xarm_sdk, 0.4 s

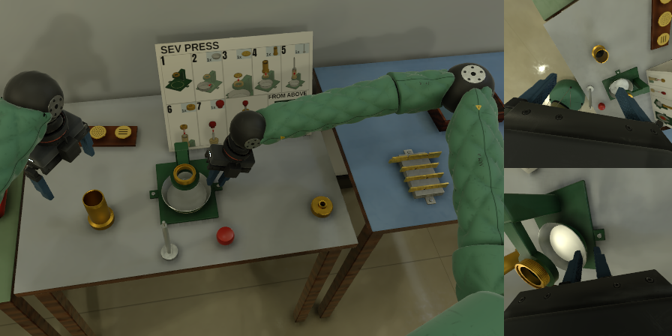R 721 -35 60, 12 34 -93, -30 -88 -36, 22. L 743 282 298, 0 0 -100, 51 -86 0, 110. Camera 139 275 1085, 46 -33 -82, -51 -86 6
right.set_servo_cartesian([721.1, -35.5, 60.2, -158.7, 0.0, -18.7])
right.set_gripper_position(172)
left.set_servo_cartesian([743.3, 281.7, 297.9, -179.9, 0.3, 31.0])
left.set_gripper_position(850)

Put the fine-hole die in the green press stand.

right.set_servo_cartesian([717.9, -43.5, 65.8, -158.8, 0.1, -18.7])
left.set_servo_cartesian([743.4, 281.7, 297.8, -179.9, 0.3, 31.0])
